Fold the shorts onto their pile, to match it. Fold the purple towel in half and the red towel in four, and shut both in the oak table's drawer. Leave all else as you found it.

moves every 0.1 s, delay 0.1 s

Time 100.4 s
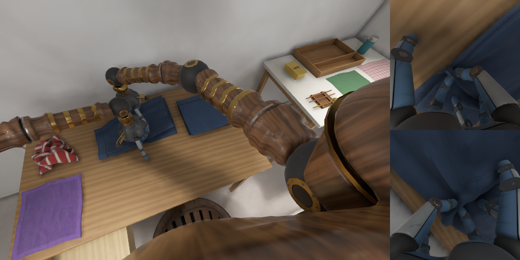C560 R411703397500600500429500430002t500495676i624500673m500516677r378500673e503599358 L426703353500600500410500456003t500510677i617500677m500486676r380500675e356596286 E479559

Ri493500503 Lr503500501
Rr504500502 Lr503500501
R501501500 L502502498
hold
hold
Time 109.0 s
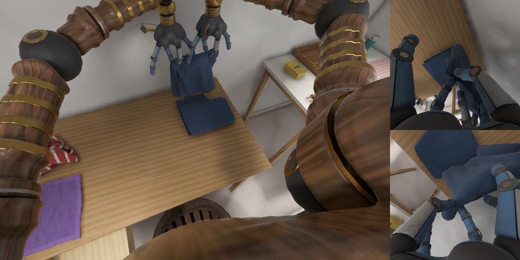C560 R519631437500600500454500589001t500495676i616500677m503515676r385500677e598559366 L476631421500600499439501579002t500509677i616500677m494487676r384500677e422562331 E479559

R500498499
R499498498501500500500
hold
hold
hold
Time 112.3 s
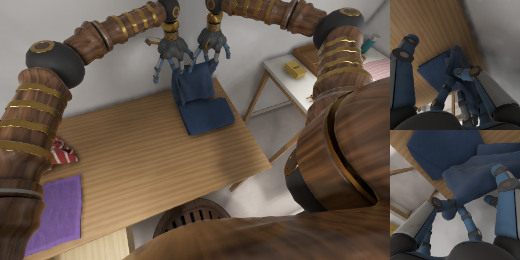C560 R521645435499600504455496589001t500495676i616500677m503515676r385500677e602566364 L477645420498600504440495580002t500509677i616500677m494487676r384500677e418568330 E479559

R508509479507500503500 L507510479506500502500
R507508480506500503500 L506509480506500502500e489500497
R506508480506500502500 L506508479506500502500
R506508480506500502500 L507508479506501502500
R507508479506500502500 L506508479506501502500
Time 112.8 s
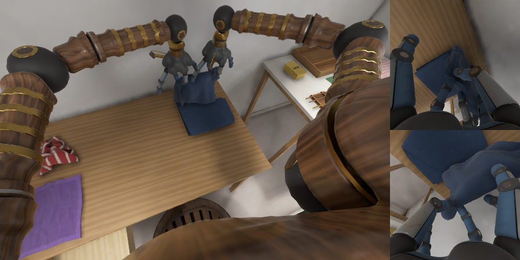C560 R524652425494598516455483588001t500495676i616500677m503515676r385500677e616570357 L481652410494598517440483578002t500509677i616500677m494487676r384500677e408569328 E479559

R507506480506500503500 L506507480506500502500
R507507479506500503500 L507507480505500502500e497500499
R507508480506500502500e517511485 L507508480505500502500m506542464
R507509481506500502500e516509485 L506509481506500503500
R506509482506500503500e515510484 L505509481506500503500
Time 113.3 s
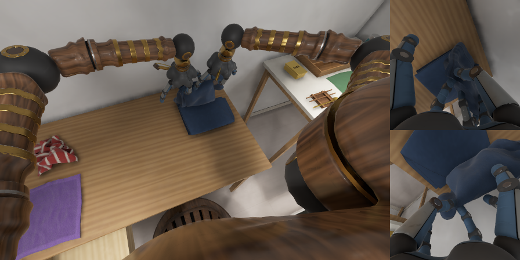C560 R528655415490596528456471585001t500495676i616500677m503515676r385500677e627574348 L485656400490596528442472576002t500509677i616500677m494488675r384500677e404568327 E479559

R506512482506500503500 L505511481506500502500
R506512482506500502500 L505511482506500502500
R506512482506500502500 L506513483506500502500
R505512483506500502500 L506513483506500503500
R505512484506500502500 L505512484506500503500
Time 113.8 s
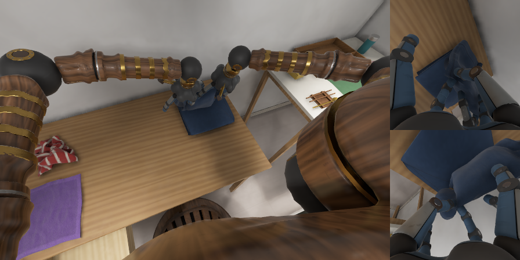C560 R532662407485591539458459581001t500495676i616500677m503515676r385500677e636582338 L488662392486591539443460572002t500509677i616500677m494488675r384500677e404570327 E479559

R505511486505500502500 L504511486505500502500
R503508489504500502500e506511488 L503509489504500501500
R501505492503500501500 L502506492503500501500
R500503495 L500502495
hold
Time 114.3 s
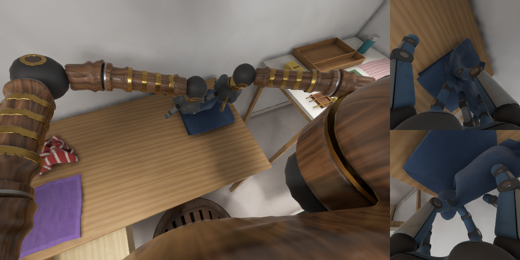C560 R534668401482587546459451577001t500495676i616500677m503515676r385500677e641589329 L490668386482587547445452568002t500510677i616500677m494488675r384500677e406574328 E479559

R500499499
L500499499
hold
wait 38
L499499498
R500501496502500501500 L500501496501500500500
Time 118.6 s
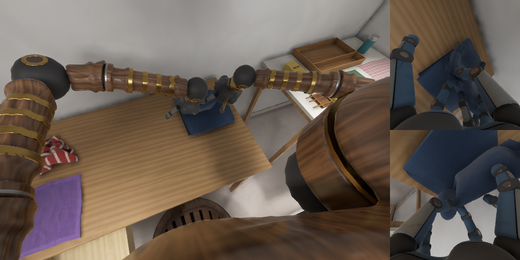C560 R534668401482587546459451577001t500495676i616500677m503515676r385500677e641589329 L490668385482587547445452568002t500510677i616500677m494488675r384500677e407574328 E479559

R502504493503500501500 L502504493503500501500
R503507490504500501500 L503507490504500502500
R504509487505500502500 L504510488505500502500
R504511486506501503500 L504512485506500502500e510508502
R505513485506501503500 L505513484506500502500e514508503
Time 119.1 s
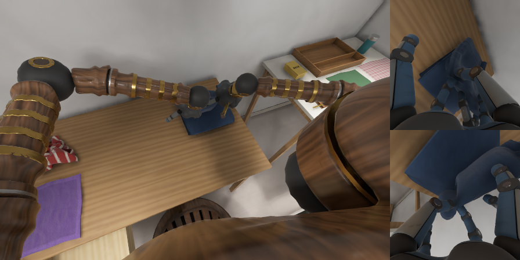C560 R535672397480584551460446574001t500495676i616500677m503516676r385500677e644595323 L491672382481584551446447565002t500510677i616500677m494488675r384500677e409576328 E479559

R505514484506500502500 L505514485506499502500
R505514484506500502500 L505515485506499503500
R505514485506500502500 L505514484506500503500
R505515485507500503500 L505515484506500502500
R505515485506500503500e504517469 L505514485506500502500
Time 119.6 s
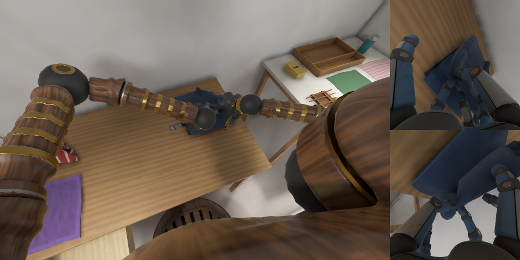C560 R538679390477577560463436568001t500495676i616500677m503516676r385500677e648607307 L494679375477577560448438559001t500510678i616500677m493489675r384500677e416582329 E479559

R504514485506500502500e503514472 L504515485506500502500
R504514486506500502500e503508478 L504515486506500502500
R504515486505500502500e504503484 L504515486505500502500
R504514487504500502500e504499490 L504514487505500502500
R504513488504500502500e503497494 L504513489504500502500
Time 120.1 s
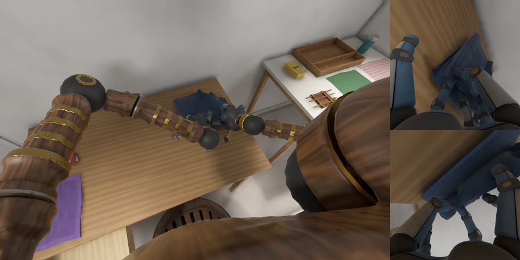C560 R540688383474568568466427560001t500495676i616500677m503516676r385500677e650614293 L497688368474569568450430552001t500510678i616500677m493489675r384500677e424590330 E479559

R503510491503500501500e502497497 L502510491503500502500
R502506493502500501500e501498498 L501506493503500501500
R500503495e500499500
L500501498m507540465
hold
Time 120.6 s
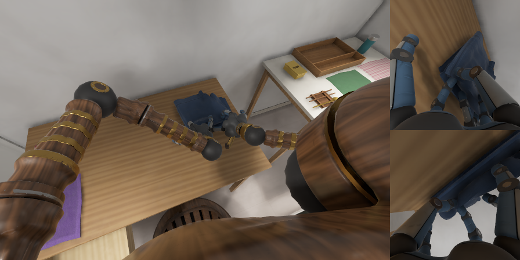C560 R542693380472564572468424556001t500495676i616500677m503516676r385500677e651613290 L498693364473564572452426548001t500510678i616500677m493489675r384500677e429595329 E479559

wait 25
Rm497458464r499500500 Lm507540466
Rt500519484i508500497m497467475r492500496 Lt500477482i508500496m507530477r492500497
Rt500499497i517500491m497488493r483500491 Lt500496494i517500491m507509494r483500491
Rt500485502i522500487m497504501r478500487 Lt500510500i527500483m506492503r478500487
Rt500484503i516500489m497507503r478500485 Lt500510501i523500484m507488504r484500489
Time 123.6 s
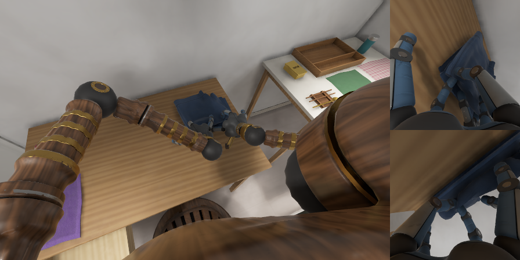C560 R542693379472564571468424556003t500493676i624500673m502515676r377500673e651613290 L498693365473564572452426548003t500512678i623500673m494489675r376500673e429595329 E479559

Rt500486503i513500490m498510504r485500489 Lt500509502i513500490m506487505r487500489
Rt500495501i509500492m500506502 Lm502493502r491500492
Rt500501500i506500495m500502501 Lt500501501m500499501
Rm500499500 Lt500499500i501500499m499501500r497500498
Rr498500498
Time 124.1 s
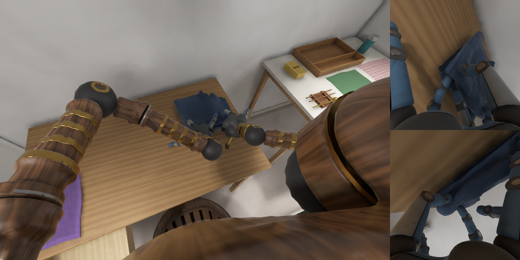C560 R542693379472564571468424556026t500477679i645500658m500523679r356500659e651613290 L498693365473564572452426548027t500523679i645500658m501477679r355500658e429595329 E479559

hold
Lt500499500
Rr497500497
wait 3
L499500499
hold
hold
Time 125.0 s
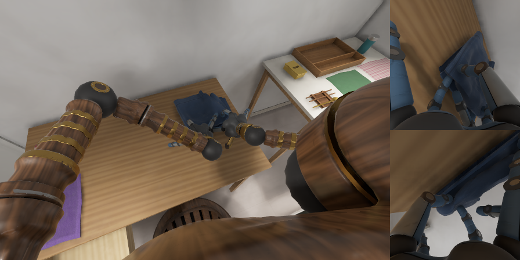C560 R542693379472564571468424556024t500478679i646500658m500522679r356500660e651613290 L498693365473564572452426548024t500522679i646500658m500478679r354500658e429595329 E479559

hold
R502499494501500499500e502495501 L502498493
R505498488e505490500 L504498487
R507497482e508484499 L506497481
R510495479e510476502 L506495476499499500500t500503500m500498500
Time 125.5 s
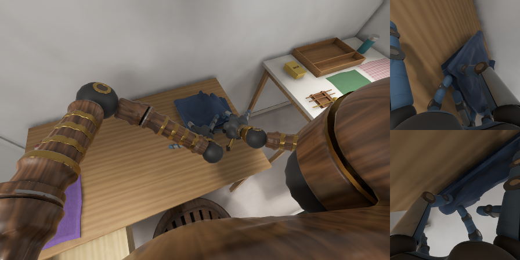C560 R543692376473564572468424556024t500478679i646500658m500522679r356500660e652611289 L499693361473564572452426548024t500522679i646500658m500478679r354500658e430596329 E479559

R513493477498500499500e511464513 L504491472498497497500t500508500m500493500
R515490476495500498500e511459515 L500488471497496494500
R516486479492500497500 L495485471495494492500
R517484482491500497500 L491483471495493491500t500501500
R515486487492501497500 L487485477495492491500t500505500m500494500
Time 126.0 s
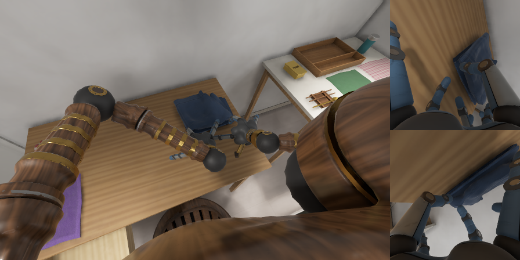C560 R551687365475570566466429562024t500478679i646500658m500522679r356500660e658593293 L500687346475571565442435548038t500529679i646500658m500471679r354500658e426598328 E479559

R513489490492501497500 L484488483495490492500
R512490493492501498500 L482491486495489492500t500504500
R511490495492501498500 L480492487495489492500e471505491
R511490495492500497500 L479492486495489492500e471503490
R512491496493500497500 L479491486496488492500e473496493
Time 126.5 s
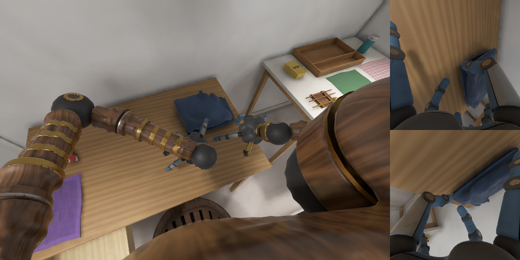C560 R559682360479581555464441572024t500478679i646500658m500522679r356500660e660573299 L490681337476581554424450541049t500534679i646500658m500466679r354500658e411601324 E479559

R511492496493501497500 L478492486496488492500e474489495
R511492496492501497500 L478493486495488492500e471493491
R511492497492501498500 L478494486495488492500e467503485
R510493498493501498500 L477494486495489492500e465506481
R509494498493500497500 L478494486495489492500e464507479
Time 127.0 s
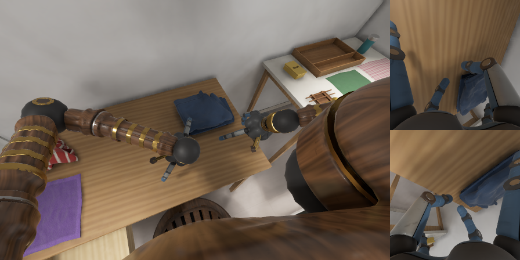C560 R566678358484588544463453580024t500478679i646500658m500522679r356500660e657553306 L479678329479589541409467525049t500534679i646500658m500466679r354500658e394600318 E479559

R509494499492500497500 L478495487495489492500e465506477
R508495500492501497500 L477496487496488492500e465507475
R508495500493501497500e485474516 L477497487496488492500e466507472
R507496500493501498500e486479513 L478498487495489492500
R505497500492501498500e486481515 L479497487495489492500
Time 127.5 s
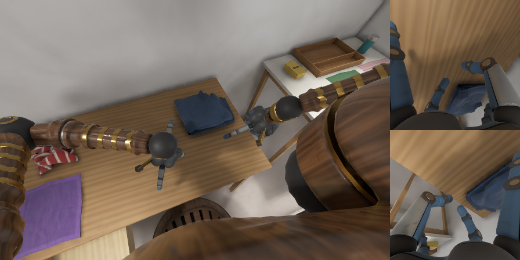C560 R571676358489594531462467586024t500478679i646500658m500522679r356500660e650536315 L467676321486595529402483507049t500534679i646500658m500466679r354500658e375604304 E479559

R504498501493501498500e487486514 L478498487496488493500
R503498501495500498500e489490512 L478499488496487495500
R504499501496500498500e491493510 L479500488496486496500
R504499501496501498500e493495508 L479500489497486497500
R503499500496501498500e494497507 L479500489497486497500
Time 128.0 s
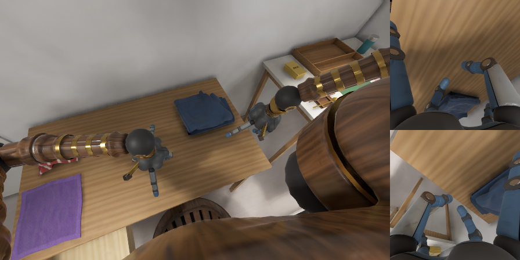C560 R574676359492597521462478590024t500478679i646500658m500522679r356500660e644529320 L456676315491598519402495483049t500534679i646500658m500466679r354500658e361608287 E479559

R503499500496500498500e494497507 L478499490497486497500
R503499501496500498500e495498507 L478499491497486497500
R502499501496501499500e494499507 L478500491497486497500
R502499500496501499500e495500506 L478500491497486497500
R502499501496500498500e497502506 L478500492496486497500
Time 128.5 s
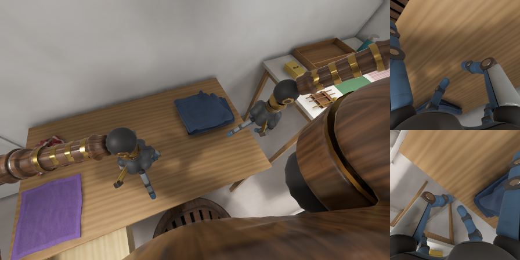C560 R576676359495599513463486592024t500478679i646500658m500522679r356500660e642527323 L444676310493599512410499457049t500534679i646500658m500466679r354500658e351610271 E479559

R502499500496500498500e497503506 L478499492496486497500
R502500500496501498500e499504505 L478499493497486498500
R501499500496501498500e499505505 L478500493497485498500
R501499500496501499500e499505504 L478500493497486497500
R500499500496500499500e500506503 L479500494497487497500
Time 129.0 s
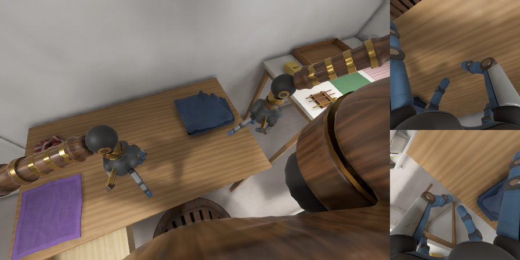C560 R577676360498600506463494593024t500478679i646500658m500522679r356500660e642529324 L432676306497600504425500434049t500534679i646500658m500466679r354500658e345612254 E479559

R500499500497500499500e500508503 L482500494497489498500
R500499500498501499500e503509501 L486500495498491498500
R500499499498500499500e504510500 L490499497499494499500
R500500498 L495499498500497500500
L498500499500499500500
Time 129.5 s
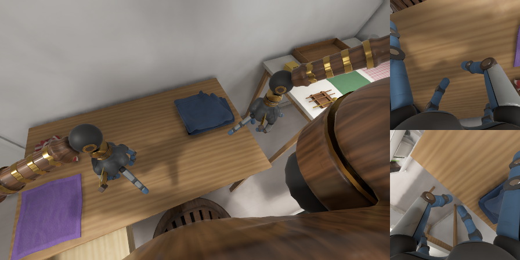C560 R577676360500600500464500593024t500478679i646500658m500522679r356500660e643533324 L425676304500600500437500422049t500534679i646500658m500466679r354500658e342613242 E479559

hold
hold
hold
hold
R500498502500498500500t500494500m500506500e501504500
R500498506500495500500t500489500m500511500e503508499
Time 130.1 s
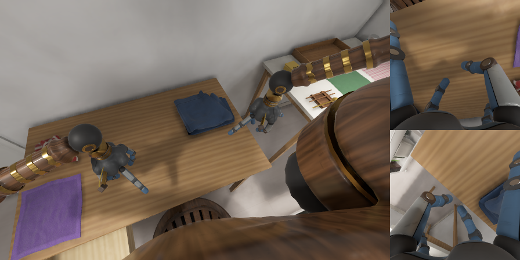C560 R577676360500600500463500593024t500478679i646500658m500522679r356500660e643533324 L425676304500600500437500422049t500534679i646500658m500466679r354500658e342613242 E479559

R500497510500492500500t500488500m500512500e505513498
R501497513500490500500e507516497
R501497516501488500500e505516499
R501497518501486500500e500510504
R501496518500486500500e496503508
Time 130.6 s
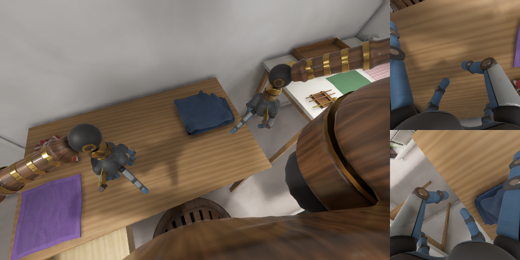C560 R578675368500600500446500584049t500465679i646500658m500534679r356500660e646539322 L425676304500600500437500422049t500534679i646500658m500466679r354500658e342613242 E479559

R500496518500486500500
R499497518500486500500
R499497517501486500500
R500497517501486499500
R500497517500486499500
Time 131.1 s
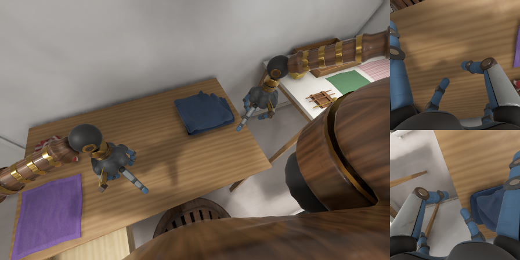C560 R578674378500600500425500566050t500465679i646500658m500534679r356500660e644540326 L425676304500600500437500422049t500534679i646500658m500466679r354500658e342613241 E479559

R499497517500486500500e492501511
R499498517501486500500e493502510
R499498517501486500500e493503510
R498498516500486500500
R498497517500486500500
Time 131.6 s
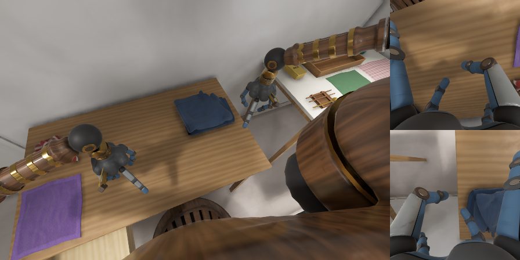C560 R578673388500600500410500544050t500465679i646500658m500534679r356500660e641540331 L425676304500600500437500422049t500534679i646500658m500466679r354500658e342613241 E479559

R497498516501486500500
R497498516501486500500
R497498515500486500500
R496499515500486500500e491504512
R495499515501486500500
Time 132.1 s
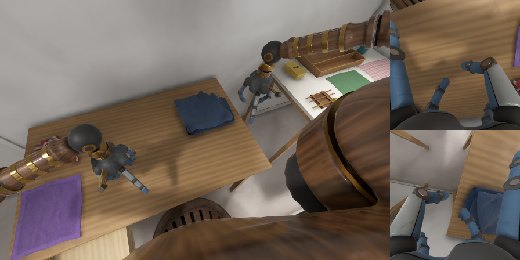C560 R576672397499600499402500517050t500465679i646500658m500534679r356500660e638543335 L425676304500600500437500422049t500534679i646500658m500466679r354500658e342613241 E479559

R495498515501486500500
R494498514501486500500
R493498514501486500500
R493499513500486499500
R493499513500486499500e489504512
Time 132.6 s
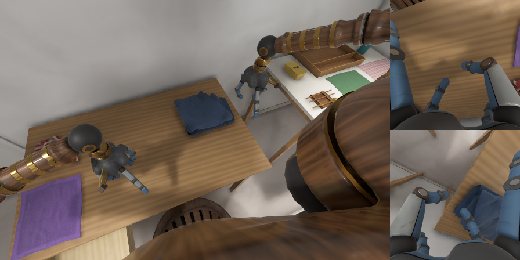C560 R573672406499600500401499490050t500465679i646500658m500534679r356500660e635546340 L425676304500600500437500422049t500534679i646500658m500466679r354500658e342613241 E479559

R492499513501486500500
R492499513501486500500
R492499513500486500500 L500499498
R492500512500486500500
R492501512501486500500e490508511
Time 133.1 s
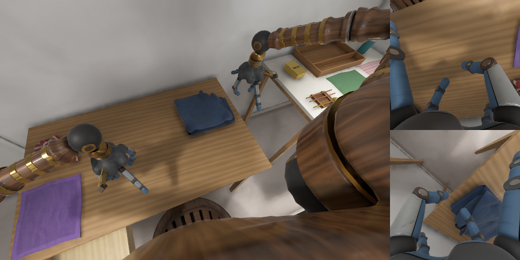C560 R569672414500600500407499463050t500465679i646500658m500534679r356500660e630549345 L425676304500600500437500422049t500534679i646500658m500466679r354500658e342613241 E479559

R492500513501486500500e489506511
R492500513500486500500e488506511
R491501512500486500500
R492501512501486500500
R492501512501486500500
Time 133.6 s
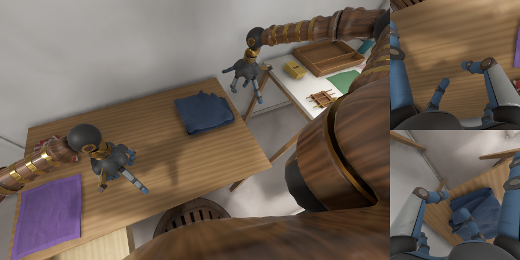C560 R565673421499600499421499439050t500465679i646500658m500534679r356500660e625553350 L425675304500600500437500422049t500534679i646500658m500466679r354500658e342613241 E479559

R492501513501486500500
R492502513500486500500
R491502512500486500500e486507511
R492502512501486500500
R492502513501486499500
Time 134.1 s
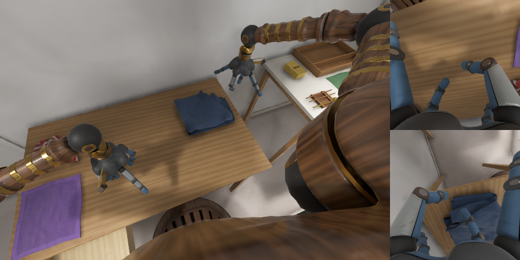C560 R560675429499600499440499420050t500465679i646500658m500534679r356500660e620558355 L425676304500600500437500422049t500534679i646500658m500466679r354500658e342613241 E479559

R492503512501486500500
R492503513501486500500
R492502513500486500500
R491502513500486500500e484509510
R491503512501486500500e484508510
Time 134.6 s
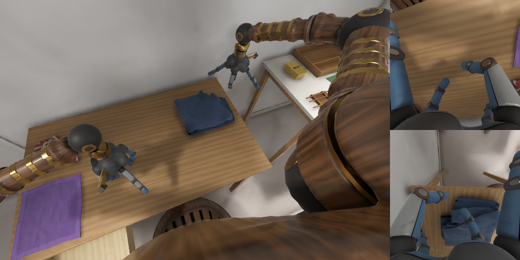C560 R556677437499600499465499406050t500465679i646500658m500534679r356500660e614563359 L425676304500600500437500422049t500534679i646500658m500466679r354500658e342613241 E479559

R492503512501486500500e484508510
R493503511501487500500
R494502510501489500500
R495502507500491500500
R496502504500494500500
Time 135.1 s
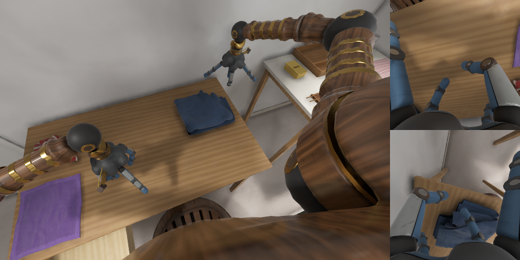C560 R552678443499600500489499401050t500465679i646500658m500534679r356500660e607566363 L425675304500600500437500422049t500534679i646500658m500466679r354500658e342613241 E479559

R498500502501497500500
hold
hold
hold
R499499496500499501500t500503500m500497500r498500498
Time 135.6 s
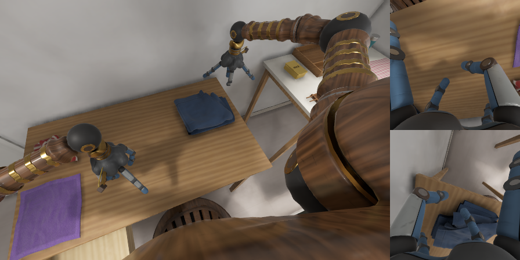C560 R552679445499600500493500400050t500465679i646500658m500534679r356500660e605567364 L425675304500600500437500422049t500534679i646500658m500466679r354500658e342613241 E479559

R498499494499497502500t500508500m500492500
R497499491499495504500t500512500m500488500
R496499488499494505500t500512500m500488500r497500497
R494499486499493506500t500512500m500487500
R492500484499492507500t500505499m500494498
